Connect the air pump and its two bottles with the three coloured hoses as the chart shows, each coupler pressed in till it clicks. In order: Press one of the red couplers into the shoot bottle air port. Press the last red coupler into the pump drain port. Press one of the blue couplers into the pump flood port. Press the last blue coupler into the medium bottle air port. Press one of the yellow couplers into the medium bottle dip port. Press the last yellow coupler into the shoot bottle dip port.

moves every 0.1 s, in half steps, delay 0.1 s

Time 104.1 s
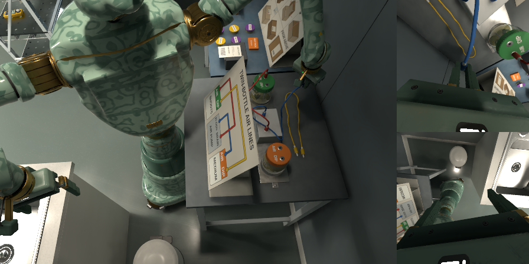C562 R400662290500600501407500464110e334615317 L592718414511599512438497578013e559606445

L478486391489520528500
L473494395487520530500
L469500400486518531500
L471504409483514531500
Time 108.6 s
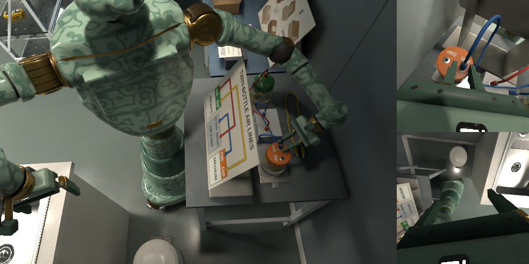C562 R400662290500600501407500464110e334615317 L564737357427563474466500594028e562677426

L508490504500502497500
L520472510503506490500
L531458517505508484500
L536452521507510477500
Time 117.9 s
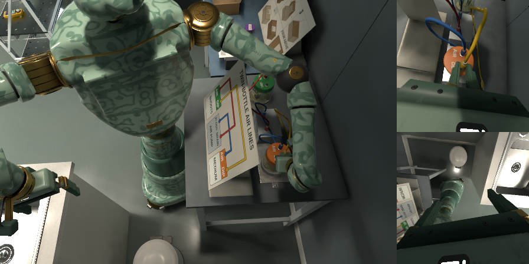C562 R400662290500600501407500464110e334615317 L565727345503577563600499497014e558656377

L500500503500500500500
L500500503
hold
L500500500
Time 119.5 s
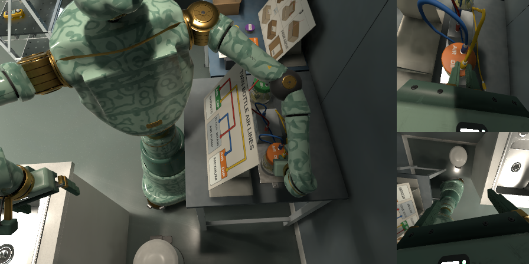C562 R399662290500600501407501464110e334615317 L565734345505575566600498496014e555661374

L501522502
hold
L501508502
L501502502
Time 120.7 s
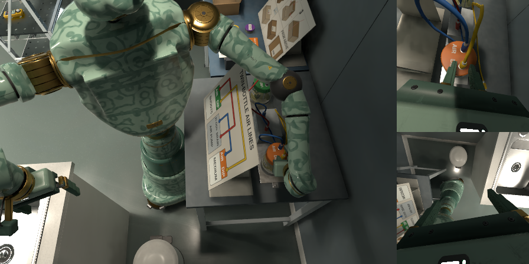C562 R400662290500600501407500464110e334615317 L565735345505575565600498496028e555661374

L499496498498500501500
L499482488491500502500
L501464479484498502500
L507448477477494500500
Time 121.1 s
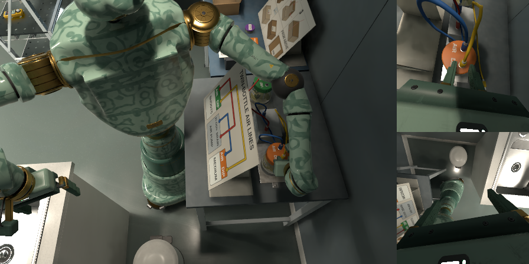C562 R400662290500600501407500464110e334615317 L565733343504578562600498496028e556660375

L517442479470494500500
L531446494466494501500
L541456511464494502500
L548470524464494502500
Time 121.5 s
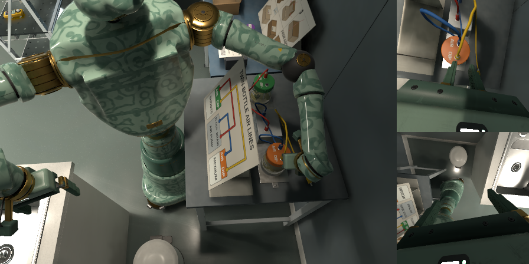C562 R399662290500600501407501464110e334615317 L569723340502589546600498500028e563653385

L550486530463496501500
L547498529463494498500
L540508523462494496500
L534516515464492495500
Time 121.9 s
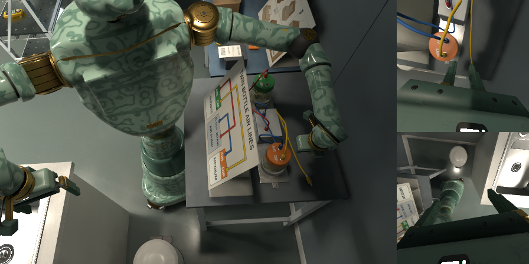C562 R400662290500600501407501464110e334615317 L580720346500599517600499505028e570651406

L530522510464490495507
L528528504464490495500
L529538498464488495513
L529548488465486494500
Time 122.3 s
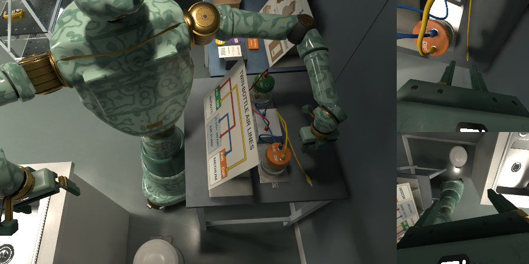C562 R400662290500600501407501464110e334615317 L587725348503599490599498512042e571652422

L529558478466484495507
L529572473466484495500
L530582467468484494507
L526582465472486493500
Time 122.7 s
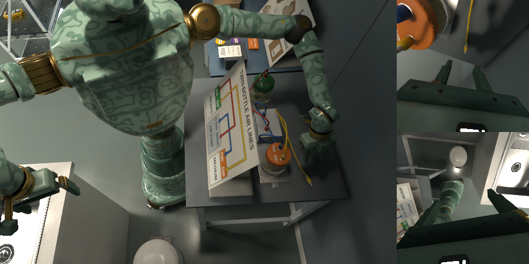C562 R400662290500600501407500464110e334615317 L593739343509594467597499525056e570655426

L523578467475488494500
L518566474481490495500
L514552479485492494500
L508532487
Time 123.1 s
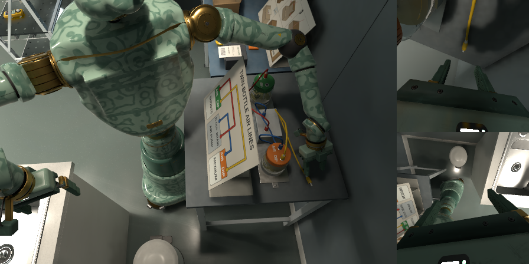C562 R400662290500600501407500464110e334615317 L598754337516587453594501533057e568665421

hold
hold
hold
hold
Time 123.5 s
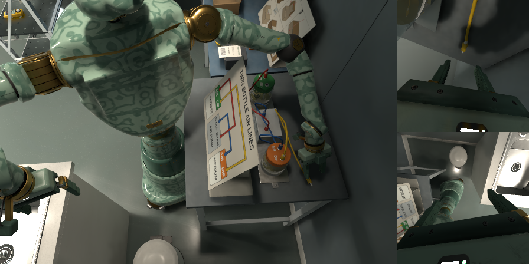C562 R400662290500600501407500464110e334615317 L599757336518585451594500534057e567669419

hold
L498502501
hold
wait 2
L499520498498500501472
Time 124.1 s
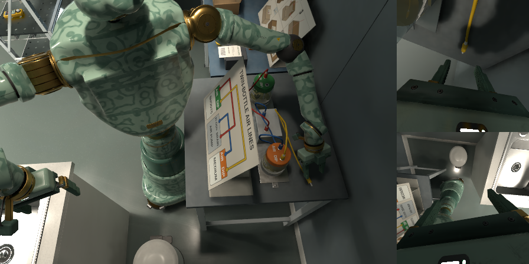C562 R400662290500600501407500464110e334615317 L598758336518585451594500534057e567669419

L498540497
L498550497
L500550497
L499544498
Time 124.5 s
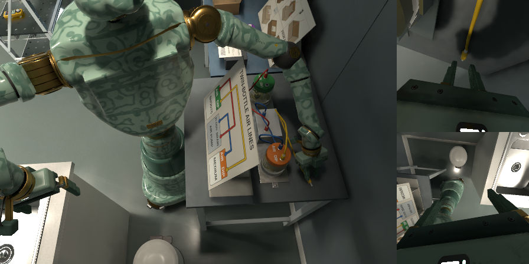C562 R400662290500600501407500464110e334615317 L598766335517585451594501534029e564674416

L498536501
L501526502
L501518502
L500510500
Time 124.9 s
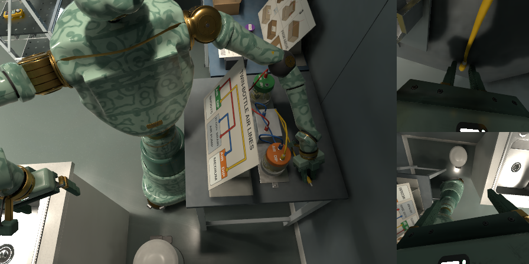C562 R400662290500600501407500464110e334615317 L598773335517585451594501534029e561679412

hold
hold
L500504500502500499472
hold
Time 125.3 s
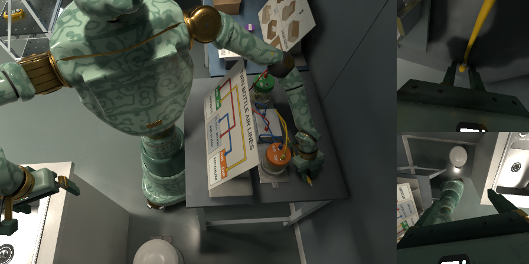C562 R399662290500600501407500464110e334615317 L598774335517585450594500534029e561680411

hold
hold
hold
hold
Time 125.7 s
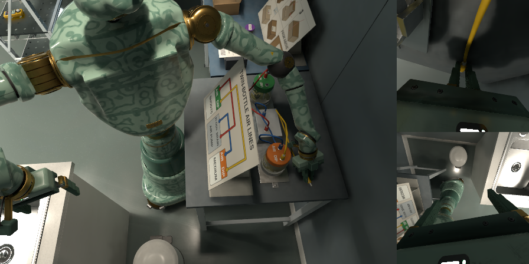C562 R399662290500600501407501464110e334615317 L597774335518585451594500534013e561680411

L501474502504500502500
L501444504511498504500
L499420508516496508500
L495412516521492511500
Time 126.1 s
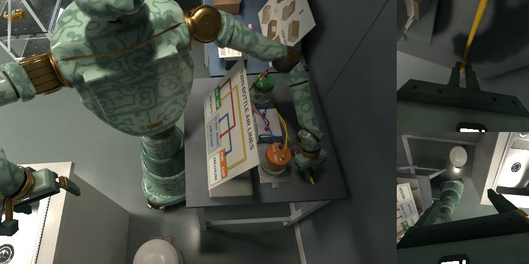C562 R400662290500600501407500464110e334615317 L598766335516588455594500535013e563675413

L491406524525486513500
L490408530525480516500
L489418536523478517500
L488428537523476517500
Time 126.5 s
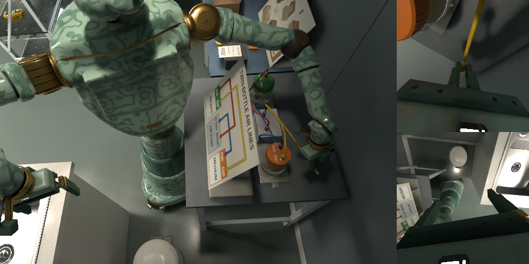C562 R400662290500600501407500464110e334615317 L597747341511595472589503546013e569663418

L486434541523474520500
L484440545521474521500
L480448550521476521500
L478456554521474521500
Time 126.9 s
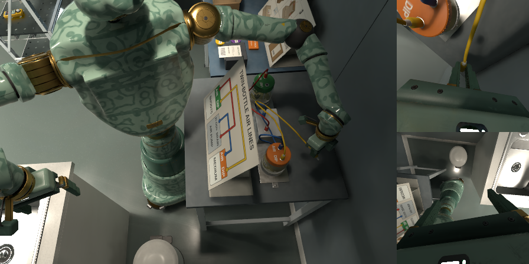C562 R400662290500600501407500464110e334615317 L594734349501599489578506562013e570655421

L476462558521476521500
L476468564521476521500
L470472570523476523500
L470476576521478524500
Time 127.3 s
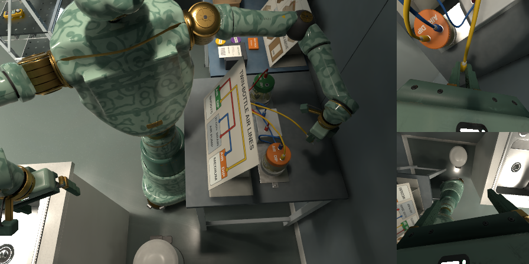C562 R400662290500600501407500464110e334615317 L589726362486599503565506576013e571651425

L467482578521480524500
L465488582521480527500
L463492583521480527500
L461494587519480528500
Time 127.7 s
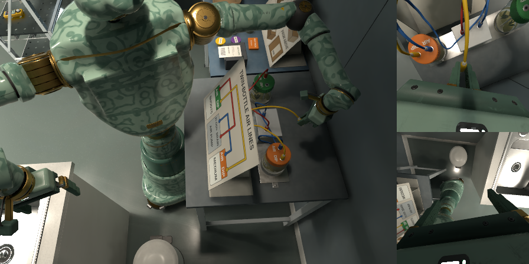C562 R400662290500600501407500464110e334615317 L582723379468594514551505586013e570647433

L461496590518480527500
L461496590516478528500
L458498590515478529500
L459500589515480529500
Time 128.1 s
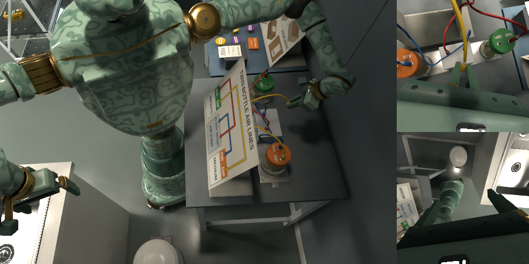C562 R400662290500600501407500464110e334615317 L574722398447583518537503593013e568643442

L461502587512480529500
L461502585509478528500
L465506582506478528500
L469510579506480528500
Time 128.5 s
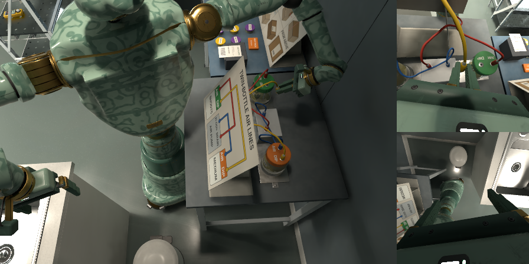C562 R400662290500600501407500464110e334615317 L567723414431570516523501597013e566638448

L476514568505482524500
L482516556503484520500
L488518544501486514500
L494518532500490510500
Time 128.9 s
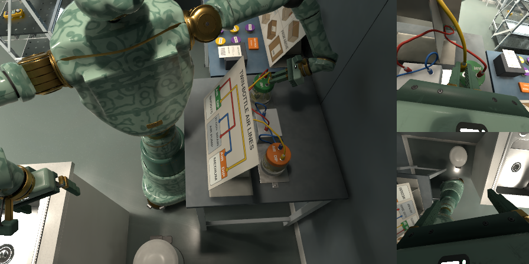C562 R400662290500600501407500464110e334615317 L561726430416555506507501600013e566638449

L497512520
L499504506501500502500
hold
hold
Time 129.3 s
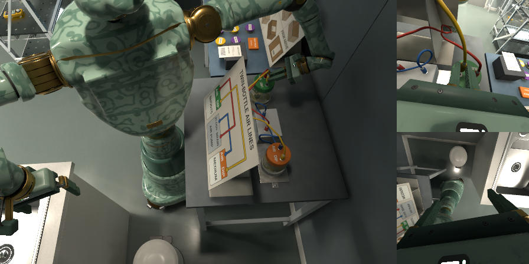C562 R400662290500600501407500464110e334615317 L560728434415552503504500600013e566641448

hold
hold
hold
L500498500498500501500
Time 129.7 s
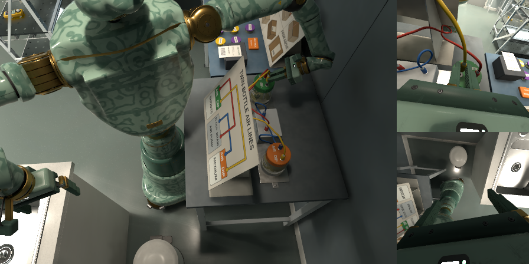C562 R400662290500600501407500464110e334615317 L560728434415552503504500600013e566641448

hold
hold
L501504502501498502500
L503510500500498503500
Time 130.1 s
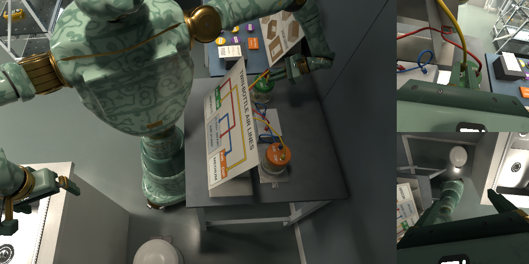C562 R400662290500600501407500464110e334615317 L561728434414551503504501600013e566641448

L503514500500500503500
L501514502
L500512500
L500512500
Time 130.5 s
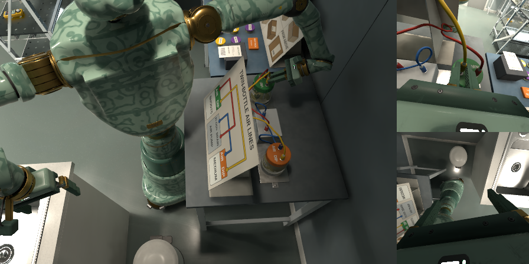C562 R400662290500600501407500464110e334615317 L561731434413550503504501600013e567644446

L500512500
L500512500
L498514501
L498518501
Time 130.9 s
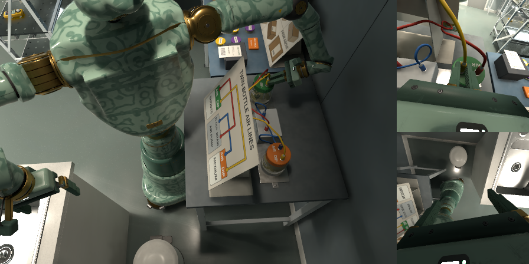C562 R400662290500600501407500464110e334615317 L561733434413550503504501600013e567646444

L498518501
L498520501
L498516501
hold
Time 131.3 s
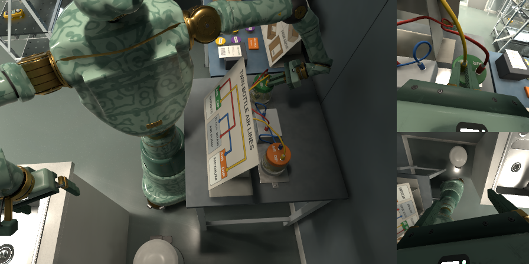C562 R399662290500600501407501464110e334615317 L561736433413549503503501600013e568649443

L500508503
L500504503
L498500501
L498498501
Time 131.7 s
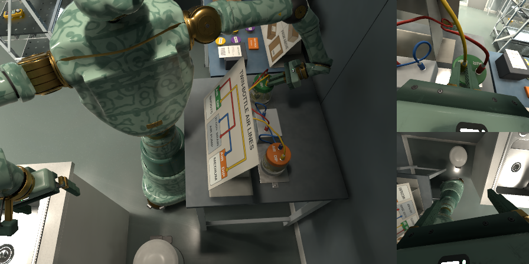C562 R399662290500600501407500464110e334615317 L561736434413549503503501600013e568649443

hold
hold
L501498502500500500517
hold
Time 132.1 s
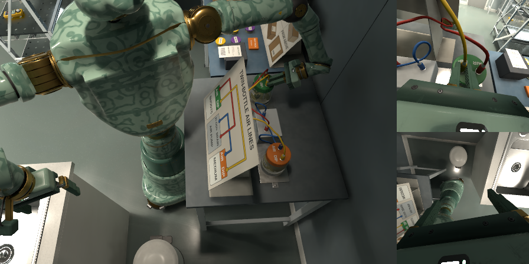C562 R400662290500600501407500464110e334615317 L561736434414550503504501600018e567648443

L498498501
hold
L503496500
L514486499500500497500
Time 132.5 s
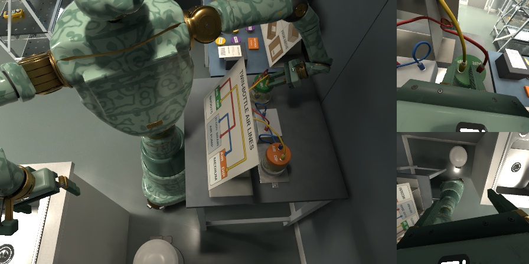C562 R400662290500600501407500464110e334615317 L561735434414550503504501600030e567648444

L527472499501500494500
L534458499499500486500
L537448499499500478505
L534438499498500471500e478440554
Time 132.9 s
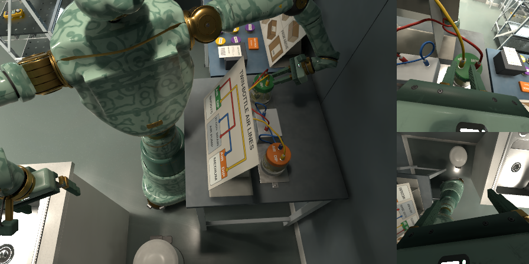C562 R400662290500600501407500464110e334615317 L567729434418557503504501600032e567643446

L530434500499500468505e469436559
L526430501497500467500e462436559
L520430500499500468505
L516428498498500471500
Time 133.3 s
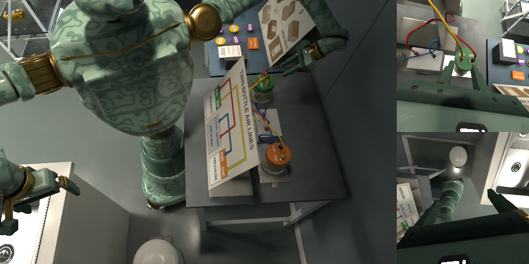C562 R400662290500600501407500464110e334615317 L574714433433575502504501600045e560629458

L513432500499500476505
L510440500499500483500
L504450499499500488500
L502470499
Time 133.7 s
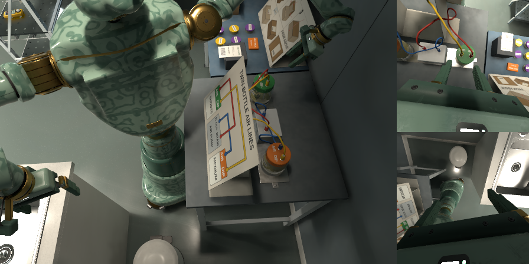C562 R399662290500600501407500464110e334615317 L576700433447585501504501600050e552618466

hold
L501500502500500500500
hold
hold
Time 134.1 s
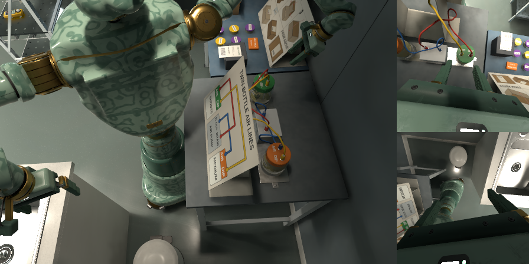C562 R400662290500600501407500464110e334615317 L577698433448585501504502600050e550616467

hold
hold
hold
hold
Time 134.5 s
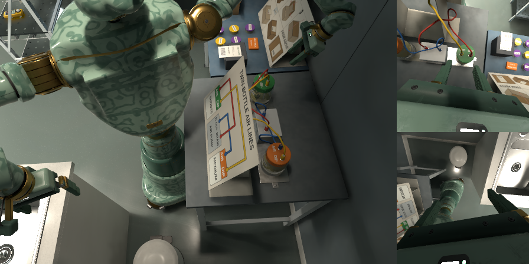C562 R400662290500600501407500464110e334615317 L577698433448585501504502600050e550616467

hold
hold
hold
hold
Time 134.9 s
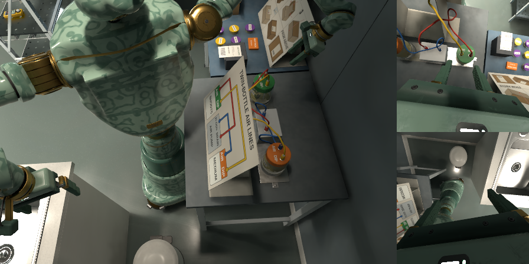C562 R400662290500600501407500464110e334615317 L577698433448585501504502600050e550616467

done
